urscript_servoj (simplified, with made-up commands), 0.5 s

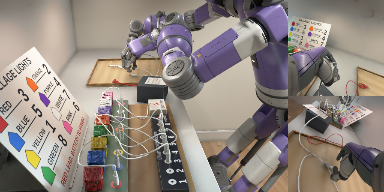R joints 50 65 -26 77 -77 72 107, 462 -401 32, -1 0 -100, 43 90 0, 13, tips 17 27 107, 17 67 108, 7 44 74, -10 40 66. L joints 80 3 -75 114 2 -105 128, 470 -144 173, 38 -55 -74, -82 -57 0, 0, tips 16 -35 106, 19 -56 109, 6 -45 63, -10 -43 56. Torso joints 424. Base. Camera 464 893 465, -4 -92 -40, -100 5 -1
right: servoj([0.8673, 1.1324, -0.4457, 1.3488, -1.3425, 1.2503, 1.8659])
right: rq_move(220)
right: set_thumb([0.017, 0.027, 0.107])
right: set_index([0.017, 0.067, 0.108])
right: set_middle([0.007, 0.044, 0.074])
right: set_ring([-0.010, 0.040, 0.066])
left: servoj([1.3906, 0.0610, -1.3045, 1.9969, 0.0391, -1.8394, 2.2295])
left: rq_move(254)
left: set_thumb([0.016, -0.035, 0.106])
left: set_index([0.019, -0.056, 0.109])
left: set_middle([0.006, -0.045, 0.063])
left: set_ring([-0.010, -0.043, 0.056])
set_torso([0.424])
set_base([0.000, 0.000, 0.0000])

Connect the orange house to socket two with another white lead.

right: servoj([0.8691, 1.0840, -0.4664, 1.2814, -1.3580, 1.2439, 1.7939])
right: rq_move(234)
right: set_thumb([0.018, 0.032, 0.105])
right: set_index([0.018, 0.060, 0.106])
right: set_middle([0.007, 0.044, 0.073])
right: set_ring([-0.010, 0.041, 0.066])
left: set_thumb([0.020, -0.057, 0.092])
left: set_index([0.023, -0.035, 0.093])
